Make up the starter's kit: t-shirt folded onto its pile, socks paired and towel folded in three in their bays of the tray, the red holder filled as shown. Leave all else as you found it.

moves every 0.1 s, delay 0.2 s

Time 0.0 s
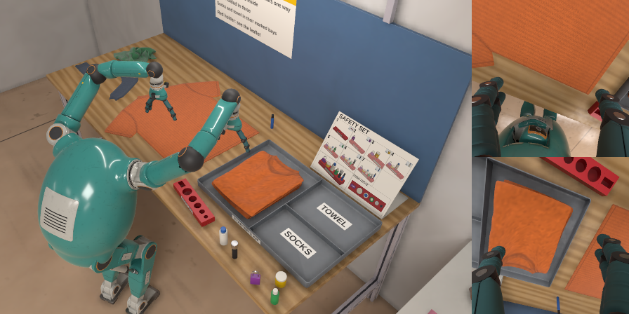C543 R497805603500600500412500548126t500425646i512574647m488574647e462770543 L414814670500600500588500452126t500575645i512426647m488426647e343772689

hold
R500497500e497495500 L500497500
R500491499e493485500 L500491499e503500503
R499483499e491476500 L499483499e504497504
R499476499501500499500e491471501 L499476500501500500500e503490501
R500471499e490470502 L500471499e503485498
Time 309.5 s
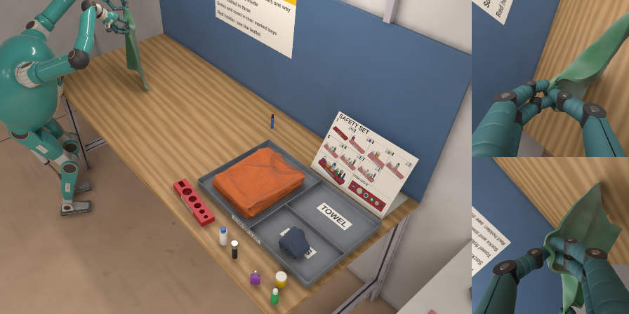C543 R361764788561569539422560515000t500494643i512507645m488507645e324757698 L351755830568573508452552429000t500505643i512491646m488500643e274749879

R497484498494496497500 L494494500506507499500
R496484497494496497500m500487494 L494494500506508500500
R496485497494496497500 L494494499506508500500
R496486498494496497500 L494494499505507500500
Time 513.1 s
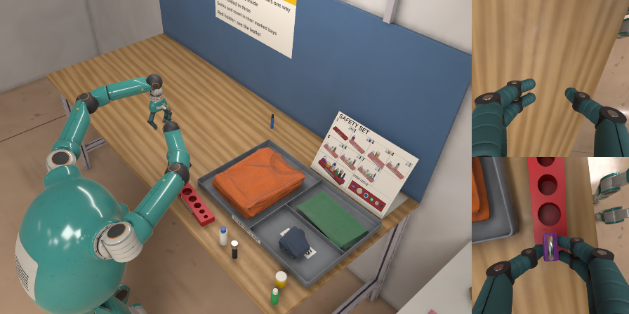C543 R440849602512597481414500448015t500484645i512516646m488517647e447789540 L414825664500600500430500429042t500530646i512471647m488471647e344776637

R500499501e507503501 Le500507502
Re508506502 Le501511503
Re508507501 Le501512503
Re508508501 Le502513502
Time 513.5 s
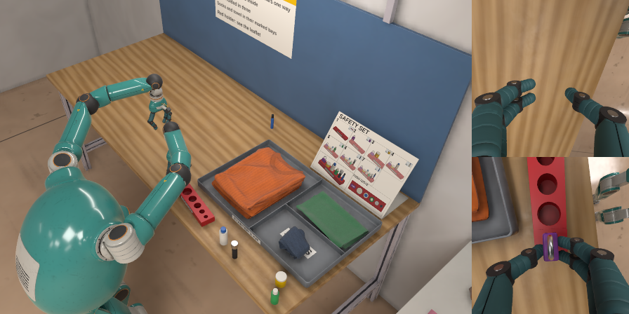C543 R440849602512597481414500448015t500484645i512516646m488517647e449789540 L414826664500600500430500429042t500530646i512471647m488471647e344777638

Re507510501 Le503515502
Re506510501 L500499500e503515502
Re504510501 Le504515502
Re503511501 L500500500e505515502
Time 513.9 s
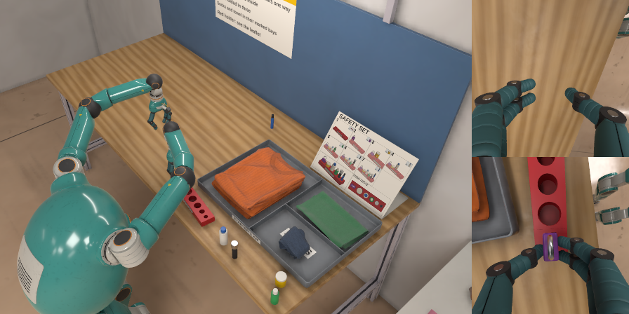C543 R440849602512597481414500448015t500484645i512516646m488517647e452793541 L414825664500600500430500429042t500530646i512471647m488471647e345783639

R500500500e502509501 L501501500e505513501
Re501509501 Le504511500
R501501500e501507501 L500501500e504509500
Re500505501 Le504507501
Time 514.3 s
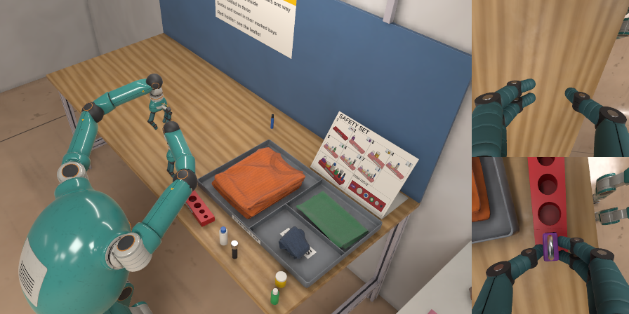C543 R440849602512597481414500448015t500484645i512516646m488517647e454798542 L414825664500600500430500429042t500530646i512471647m488471647e346790640

R500500500
hold
hold
hold
